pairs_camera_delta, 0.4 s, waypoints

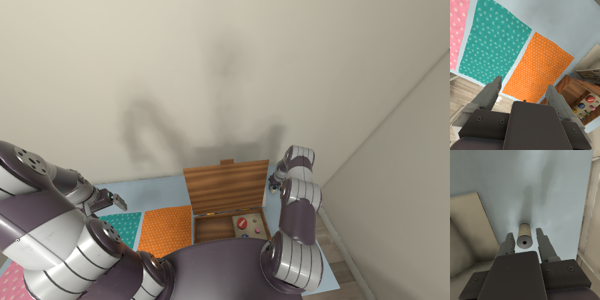R 321 249 980, -1 70 72, 99 -10 10, 46. L -451 246 587, 0 69 73, 89 -33 32, 94. Base. Camera 929, 0 -69 -72

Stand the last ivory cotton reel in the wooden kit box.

R: position x=+0 y=+3 z=+2 rotation rx=-0.1 ry=+0.4 rz=-0.3 grip=-3 | L: position x=+0 y=+0 z=+0 | base forward=+0 left=+0 turn_left=+0.0
